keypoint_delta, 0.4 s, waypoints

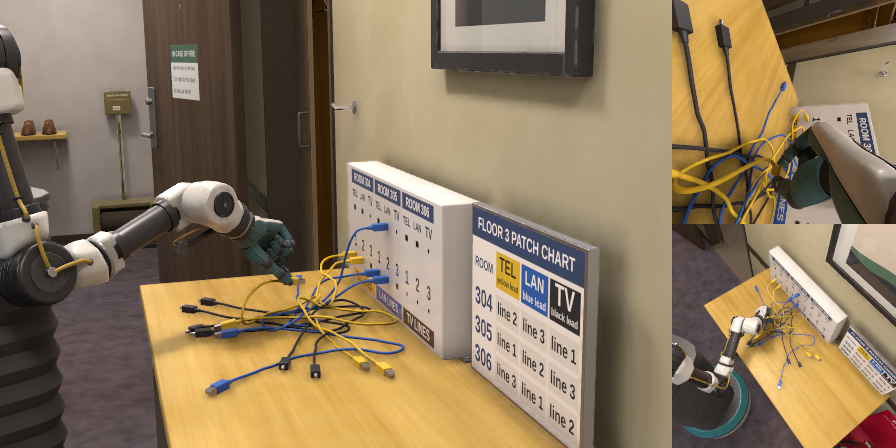R -98 417 1638, 63 77 -2, 7 -3 100, 1, tips 15 36 124, 17 59 125, 7 45 63, -10 43 56, -22 42 51. Base. Camera 496, 0 19 98, 100 2 0

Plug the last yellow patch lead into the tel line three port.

R566505573500501552489501542t506525489i503475488m500500501r500500500l501500501 B500500500
